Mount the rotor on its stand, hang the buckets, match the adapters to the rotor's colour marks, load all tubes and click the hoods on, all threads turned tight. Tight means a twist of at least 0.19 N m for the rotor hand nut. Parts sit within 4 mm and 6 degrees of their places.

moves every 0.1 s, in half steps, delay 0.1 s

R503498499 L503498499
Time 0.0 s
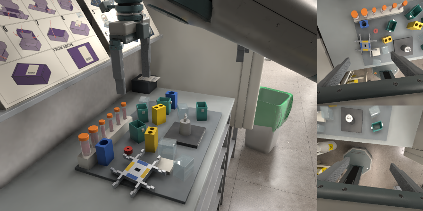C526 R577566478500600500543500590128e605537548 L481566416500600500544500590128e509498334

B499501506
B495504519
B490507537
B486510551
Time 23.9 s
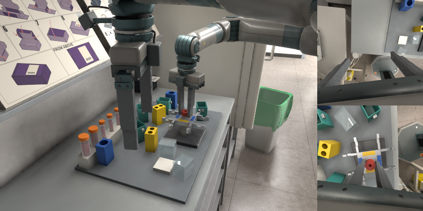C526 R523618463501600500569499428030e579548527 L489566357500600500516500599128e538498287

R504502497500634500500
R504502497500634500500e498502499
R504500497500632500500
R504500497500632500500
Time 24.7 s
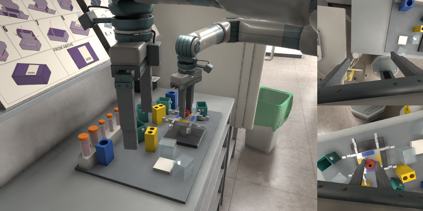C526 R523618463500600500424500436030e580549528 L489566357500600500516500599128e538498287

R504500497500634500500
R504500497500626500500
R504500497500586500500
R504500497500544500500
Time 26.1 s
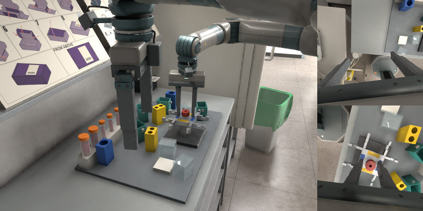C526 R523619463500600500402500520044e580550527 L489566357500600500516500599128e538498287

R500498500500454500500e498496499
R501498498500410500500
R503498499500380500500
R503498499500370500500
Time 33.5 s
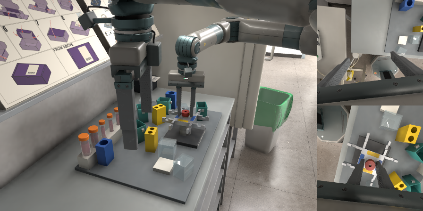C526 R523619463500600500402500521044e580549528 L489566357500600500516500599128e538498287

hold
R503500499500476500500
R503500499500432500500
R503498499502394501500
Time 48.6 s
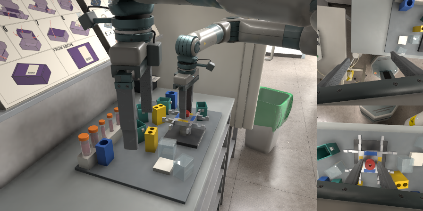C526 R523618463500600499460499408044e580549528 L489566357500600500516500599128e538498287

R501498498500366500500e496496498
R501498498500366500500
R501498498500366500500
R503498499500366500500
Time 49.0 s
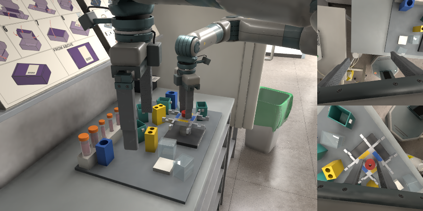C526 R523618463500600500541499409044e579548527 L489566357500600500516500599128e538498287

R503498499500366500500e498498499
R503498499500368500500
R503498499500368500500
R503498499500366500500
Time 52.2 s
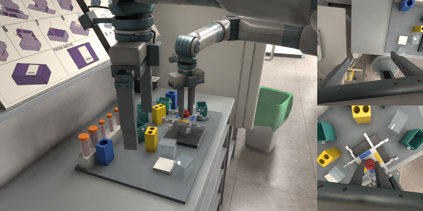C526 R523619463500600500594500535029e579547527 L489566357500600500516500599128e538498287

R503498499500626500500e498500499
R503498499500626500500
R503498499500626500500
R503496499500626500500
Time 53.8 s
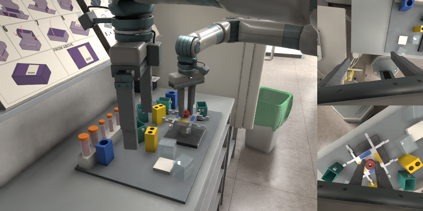C526 R523619463500600500408500461031e579549527 L489566357500600500516500599128e538498287

R502498501500530500490
R503498499500510500490
hold
hold
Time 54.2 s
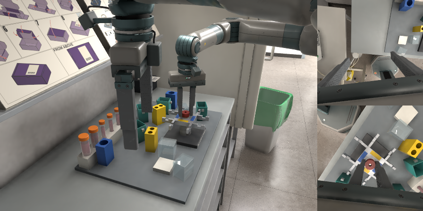C526 R523619463500600500401500489030e580550528 L489566357500600500516500599128e538498287

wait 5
R503500499
hold
hold
R503500499500502500514
hold
hold
hold
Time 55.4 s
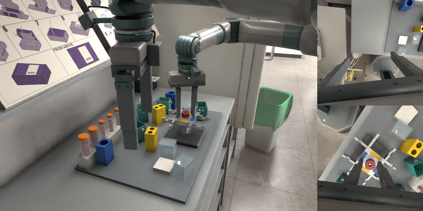C526 R523619463500600500401500489044e580550528 L489566357500600500516500599128e538498287

R501498498500476500500e496492498
R501498498500432500500
R501496498500394500500
R501496498500374500500
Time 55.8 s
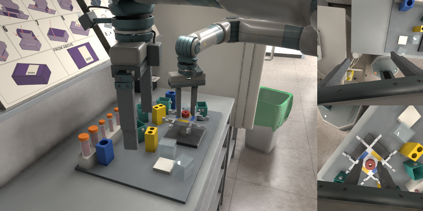C526 R523619463500600500403500474044e580549528 L489566357500600500516500599128e538498287

R503496499500368500500
R503498499499368502500e496496495
R503498499499368502500
R503498499499368502500
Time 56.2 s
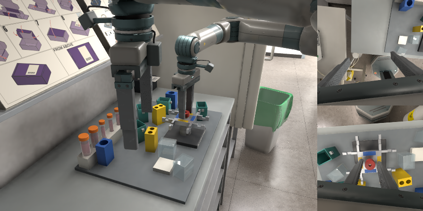C526 R523619463500600500451500413044e579549527 L489566357500600500516500599128e538498287

R503498499500366500500
R503498499502366501500
R501498498502366501500e492494494
R503498499500368500500
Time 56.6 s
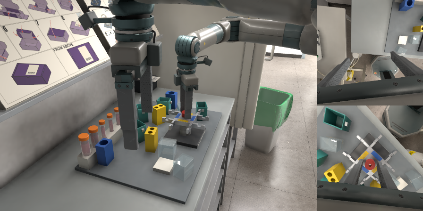C526 R523619463500600500530499405044e579549527 L489566357500600500516500599128e538498287

R503498499500368500500
R503498499500368500500
R503498499500392500500
R503498499500436500500
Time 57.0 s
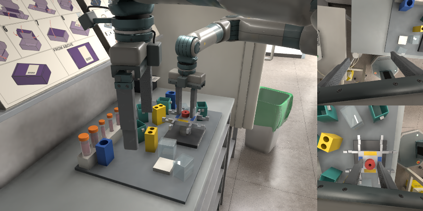C526 R523619463500600500590500457044e579548527 L489566357500600500516500599128e538498287

R503498499500474500500
hold
hold
hold
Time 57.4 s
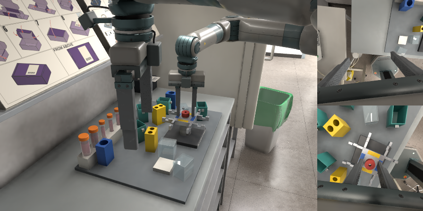C526 R523619463500600500599500485044e579548527 L489566357500600500516500599128e538498287

R501498498500500500479
hold
hold
R503498499
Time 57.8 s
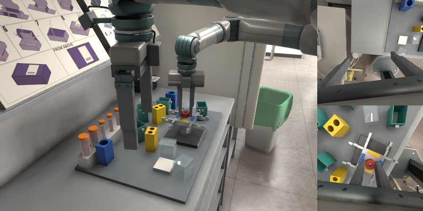C526 R523619463500600500599500484029e579548527 L489566357500600500516500599128e538498287

R503498499500520500500
R503498499500558500492e498496499
R503498499500592500500
R503498499500612500500
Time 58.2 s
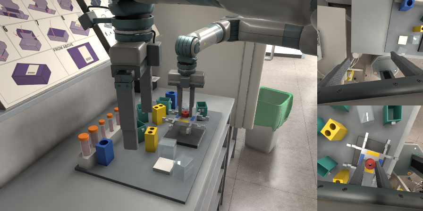C526 R523619463500600500594500467030e579548527 L489566357500600500516500599128e538498287

R504498500500596500490
R504498500500560500490
R504498500500526500490
hold
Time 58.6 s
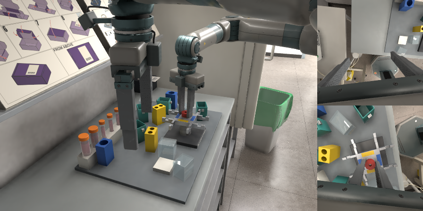C526 R523619463500600500567500426030e579548527 L489566357500600500516500599128e538498287

hold
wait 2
R503498499500536500500
R504498497500564500500
R502498496500560500500
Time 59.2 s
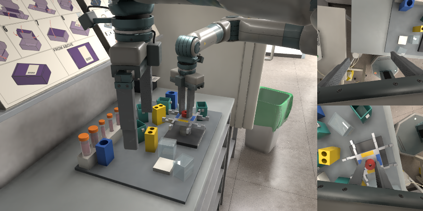C526 R523619463500600500562500421029e580548528 L489566357500600500516500599128e538498287

hold
hold
hold
hold
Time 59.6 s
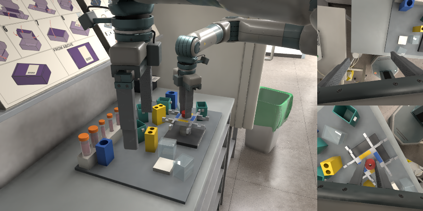C526 R523619463500600500541500409030e579549527 L489566357500600500516500599128e538498287

R503498499500504500514
hold
R503498499500504500500
hold
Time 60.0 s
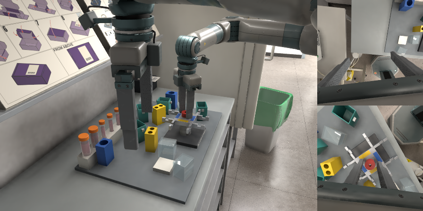C526 R523619463500600500540500408044e579549527 L489566357500600500516500599128e538498287

R501498498500482500500
R501498498500444500500e496492498
R503498499500412500500
R503498499500396500500
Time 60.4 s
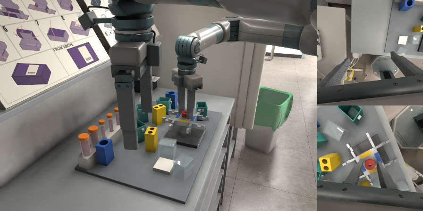C526 R523619463500600500557500418044e579548527 L489566357500600500516500599128e538498287

R503498499500392500500
R503498499500392500500
R503498499500412500500
R503498499500448500500
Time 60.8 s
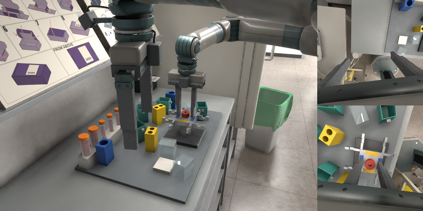C526 R523619463500600500595500470044e579548527 L489566357500600500516500599128e538498287

hold
hold
hold
hold
R498474499500498500500
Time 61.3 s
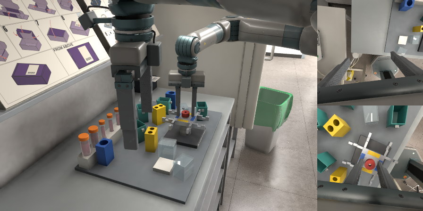C526 R523619463500600500599500485044e579548527 L489566357500600500516500599128e538498287

R492454498500494500500
R472450497500484500500
R453466496500474500522e467480472
R434482493500466500500e459484463
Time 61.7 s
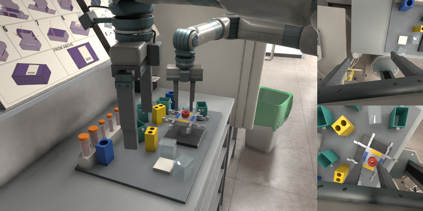C526 R520612463500600500600500491044e578545527 L489566357500600500516500599128e538498287

R421494490500460500500e450496453
R416500492502456501500e451504452
R416502492501454503500e452502450
R416508492501454503500e453508448
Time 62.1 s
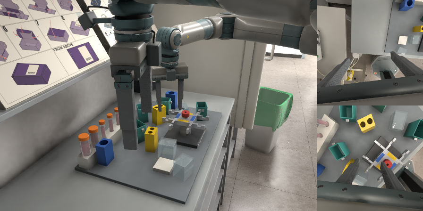C526 R506611462501600500599499516066e571544520 L488566357500600500516500599128e538498287

R416512492501456503500e451510443
R416514492501456503500
R418516493501456503500
R420516494501456503500
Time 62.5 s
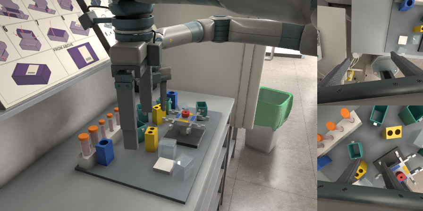C526 R491614461501600500591500542066e562545510 L489566357500600500516500599128e538498287

R424518494502458501500
R439526495502466501500
R459532497501478503500
R480526499501488503500
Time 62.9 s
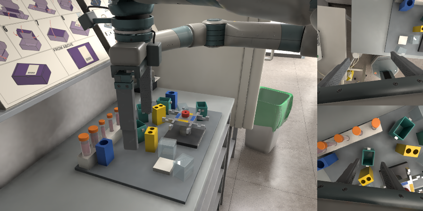C526 R478618460501600500578499563066e554547499 L488566357500600500516500599128e538497287

hold
hold
hold
hold
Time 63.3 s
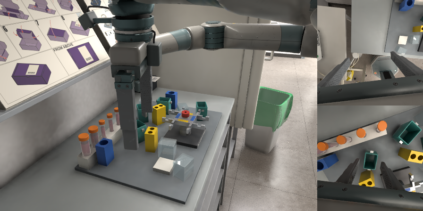C526 R476621460500600500576500565066e553549497 L489566357500600500516500599128e538497287

R504512500
R504526500497502501500
R504536500
R504532500
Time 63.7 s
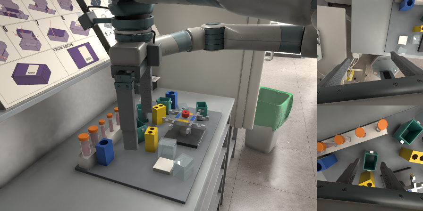C526 R476624460500600500576500565066e553550497 L489566357500600500516500599128e538498287

R504522500500500500500
hold
hold
R503498499500500500486
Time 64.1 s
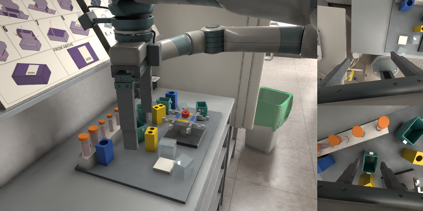C526 R476628460500600499576500565066e553552497 L489566357500600500516500599128e538498287

hold
hold
hold
R502498501500500500486
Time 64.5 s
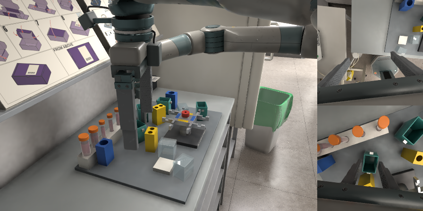C526 R476628460500600499576500565052e553552497 L489566357500600500516500599128e538498287

hold
hold
hold
R503498499502500501492
hold
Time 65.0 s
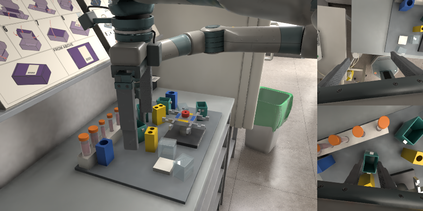C526 R476628460500600499576500565043e553552497 L489566357500600500516500599128e538498287

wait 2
R502498501
R502492501
R502470501
R503438499
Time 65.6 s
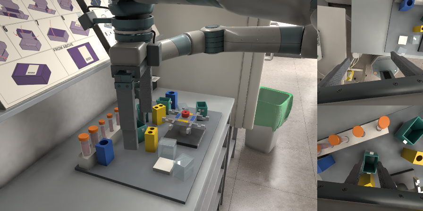C526 R476628460500600500576500565043e553552497 L489566357500600500516500599128e538498287

R503404499
R508386497
R523392494500494500500
R544414489501486503500
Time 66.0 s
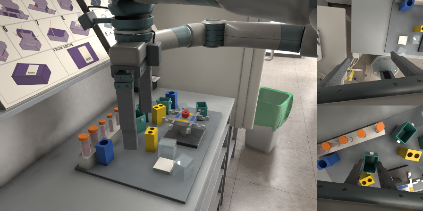C526 R476614460500600500576500565043e553545498 L489566357500600500516500599128e538497287

R576444481501476503500
R603466475503470504500
R622480469503464504500
R629486466504462505500
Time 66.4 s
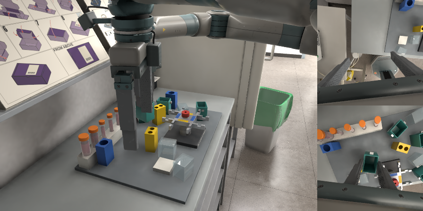C526 R487602456497600501568501574043e559539505 L488566357500600500516500599128e538498287

R629492464504462502500e536492544
R622498465504464502500e532492537
R598510472502470501500
R569522480502478501500
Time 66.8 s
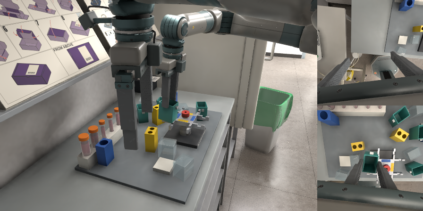C526 R509600450493600503549500587043e567537515 L489566357500600500516500599128e538498287

R540520489500488500500
hold
hold
R503498499
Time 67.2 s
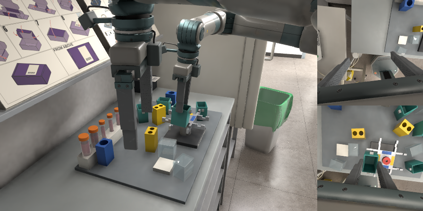C526 R518603448492600503540500592043e569539518 L489566357500600500516500599128e538498287

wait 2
R500498500
R500502500
R500506500
R503510499
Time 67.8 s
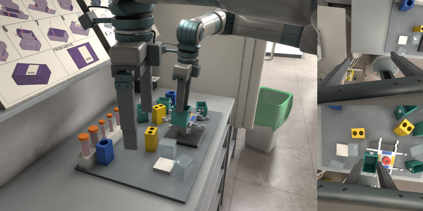C526 R518604448493600503540500592043e569539518 L489566357500600500516500599128e538498287

R505508498
R508504497
R506506497
R503514499499500497500
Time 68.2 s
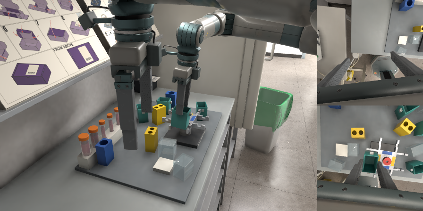C526 R518606448493600503540500592043e569540518 L489566357500600500516500599128e538498287

R497532501497500492500
R495546502497500489500
R495554502496500491500
R496550500497500494500
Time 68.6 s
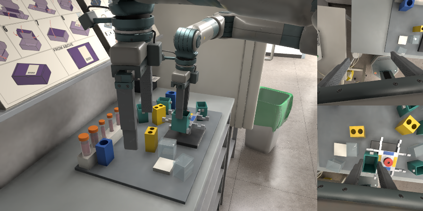C526 R518611448496600502540500592043e568543517 L489566357500600500516500599128e538498287

R500536500497500496500
R503522499
R504508502
R504502505
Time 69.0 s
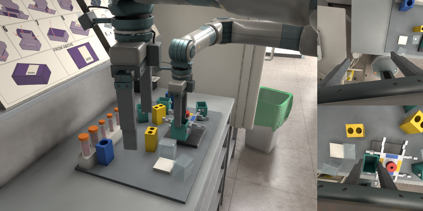C526 R517618448500600500540500592043e568548517 L489566357500600500516500599128e538498287

R505504507
R505504507
R503504504
R501504498
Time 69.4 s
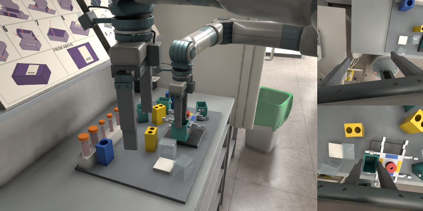C526 R517619448500600499540501592043e568548517 L489566357500600500516500599128e538498287

R501504498
hold
hold
hold
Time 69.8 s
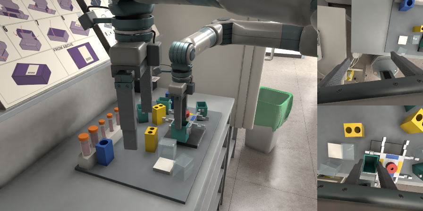C526 R517620448500600500540500592043e568549517 L489566357500600500516500599128e538498287

hold
R503498499500500500514
hold
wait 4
R502474501
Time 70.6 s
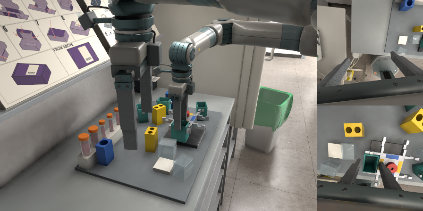C526 R517620448500600500540500592057e568549517 L489566357500600500516500599128e538498287

R498450504501502503500
R487442516503510506500
R475454530504518509500
R459472548507526513500
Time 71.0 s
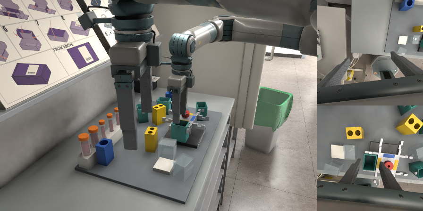C526 R516613450498600501543500590057e568546517 L489566357500600500516500599128e538498287

R450486562510532516509
R444498568512536520500e504492505
R443502570514538521500e500494500
R445504571517538520500e496498495
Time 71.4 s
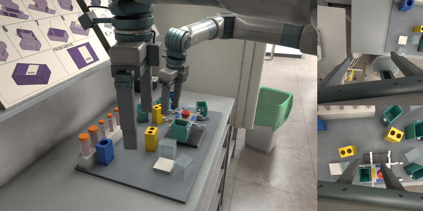C526 R506611461489599508560500580066e570543519 L489566357500600500516500599128e538498287

R445506571518538518500e491502491
R445506571518538516500e487504486
R445506571518538516500e482504482
R447506571519538515500e480502478
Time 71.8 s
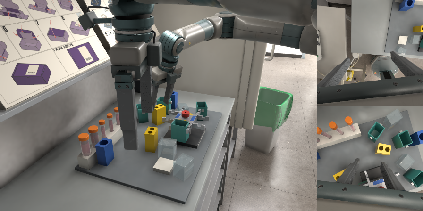C526 R496612474483596522578500563066e570543519 L489566357500600500516500599128e538498287

R449506572519538515500
R449504572520538513500
R449504571521538511500
R452506570522536509500
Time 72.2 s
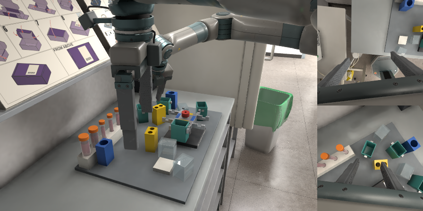C526 R486614487482591538590500543066e566543515 L489566357500600500516500599128e538498287

R455510564522534509500
R467518550519526508500
R478524534513518505500
R491520518
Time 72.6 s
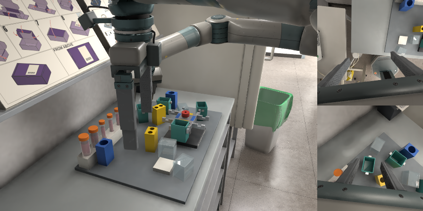C526 R479617498488585551597500524066e560545508 L488566357500600500516500599128e538498287

hold
hold
hold
hold
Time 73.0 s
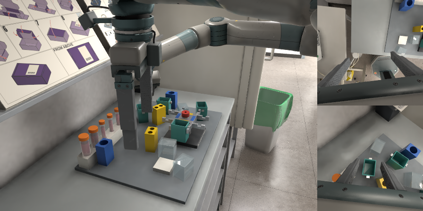C526 R478619499488584553598500522066e559547506 L489566357500600500516500599128e538498287

R501512498
R503526499
R503536499
R503534499
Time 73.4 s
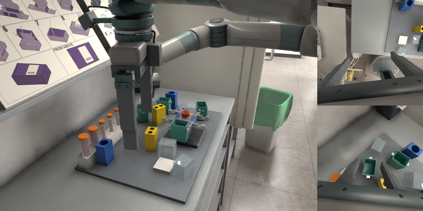C526 R478622499488584553598500522066e559548506 L489566357500600500516500599128e538498287

R503522499499500502500
hold
hold
R503498499500500500486
